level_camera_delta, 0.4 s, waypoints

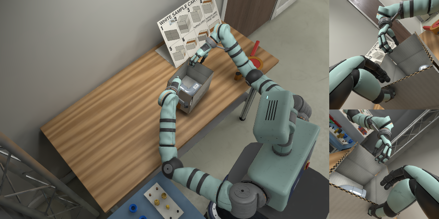R 121 1215 952, -33 92 -22, -74 -39 -54, 46, tips 12 6 104, 17 65 105, 4 65 105. L 24 1215 814, 8 92 39, -21 40 -89, 18, tips 12 -22 103, 17 -47 102, 3 -57 103. Base. Camera 1419, -3 87 49, 100 4 0

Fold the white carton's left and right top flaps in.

R500488500500500500490t503509500i500500500m500500500 L501488500500500500525t502511501i501481504m500491501 B500500500
